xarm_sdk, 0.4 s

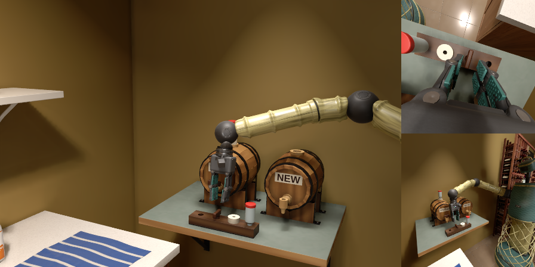R 939 -231 111, 0 21 -98, 100 0 0, 32. Camera 406 1015 613, 43 -88 -20, -90 -44 1
arm.set_servo_cartesian([939.3, -230.9, 111.3, 179.8, -12.2, 90.0])
arm.set_gripper_position(244)

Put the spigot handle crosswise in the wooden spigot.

arm.set_servo_cartesian([940.3, -218.7, 66.2, 180.2, -12.5, 90.7])
arm.set_gripper_position(249)
